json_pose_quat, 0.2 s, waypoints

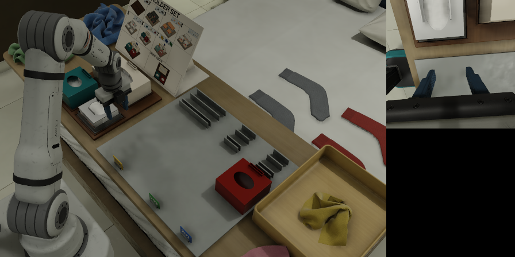R 454 305 123, 0 0 -100, 100 2 0, 57. Camera 32 -579 1145, 43 49 -76, 76 -66 0
{"arm": {"position": [0.454, 0.305, 0.123], "rotation": [0.001, -0.701, -0.713, -0.001], "gripper": 0.057}}

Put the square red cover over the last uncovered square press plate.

{"arm": {"position": [0.480, 0.201, 0.124], "rotation": [-0.001, -0.701, -0.713, 0.006], "gripper": 0.058}}
